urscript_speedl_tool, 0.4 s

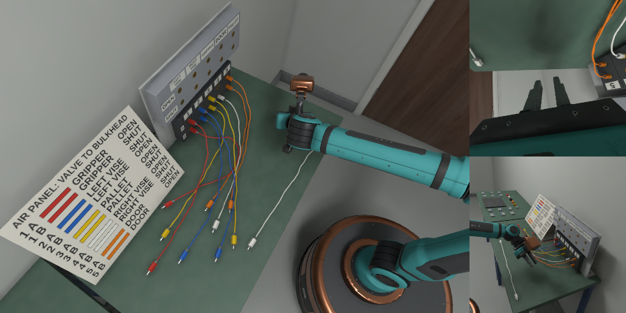R 198 786 613, 0 64 77, -100 -2 1, 23. Camera 897, 2 87 49, 100 -2 0

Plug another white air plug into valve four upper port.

speedl(in_tool([0.045, -0.225, 0.023, 0.81, -0.03, 0.65]), a=5)
rq_move(201)
